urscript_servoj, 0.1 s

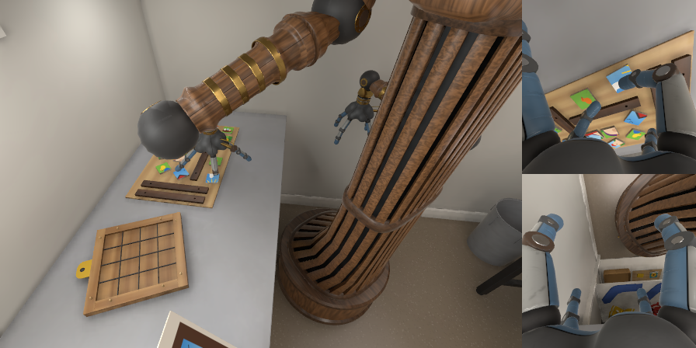R joints -1 -36 1 138 1 -102 -89, 264 -241 24, 0 0 -100, 1 100 0, 195, tips 0 -110 179, 109 0 179, 0 109 179, -109 0 179. L joints 96 74 -127 122 55 -70 17, 391 465 55, 1 0 -100, -94 35 -1, 53, tips 0 36 166, 146 0 157, 0 -36 166, -145 0 159. Torso joints 449. Base. Camera -362 755 785, 59 -41 -70, -56 -83 2
servoj([-0.0238, -0.6254, 0.0183, 2.4073, 0.0144, -1.7848, -1.5516]) # right
rq_move(0) # right
set_thumb([0.000, -0.110, 0.179]) # right
set_index([0.109, 0.000, 0.179]) # right
set_middle([0.000, 0.109, 0.179]) # right
set_ring([-0.109, 0.000, 0.179]) # right
servoj([1.6825, 1.2975, -2.2108, 2.1323, 0.9572, -1.2166, 0.2960]) # left
rq_move(186) # left
set_thumb([0.000, 0.036, 0.166]) # left
set_index([0.146, 0.000, 0.157]) # left
set_middle([0.000, -0.036, 0.166]) # left
set_ring([-0.145, 0.000, 0.159]) # left
set_torso([0.449])
set_base([0.000, 0.000, 0.0000])

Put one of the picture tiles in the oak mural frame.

servoj([1.6916, 1.3528, -2.2591, 2.1211, 0.9781, -1.1428, 0.0858]) # left
set_middle([0.000, -0.037, 0.166]) # left
set_ring([-0.146, 0.000, 0.158]) # left
set_base([0.000, 0.000, -0.0004])
